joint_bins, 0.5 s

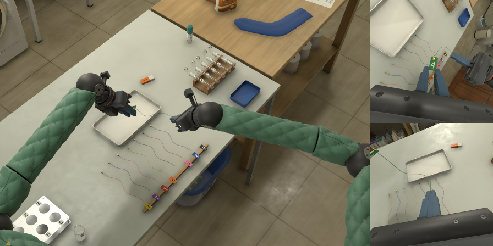R joints 94 16 -89 93 -108 52 -143, 848 244 175, 43 56 -71, 75 -66 -6, 0. L joints 102 65 -90 95 117 -74 -159, 818 394 240, 20 -53 -83, -19 -85 50, 14. Torso joints 573. Camera -207 227 1559, 60 -1 -80, 3 -100 3

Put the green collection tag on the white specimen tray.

118 90 125 59 134 122 116 0 125 123 113 113 81 139 142 0 130
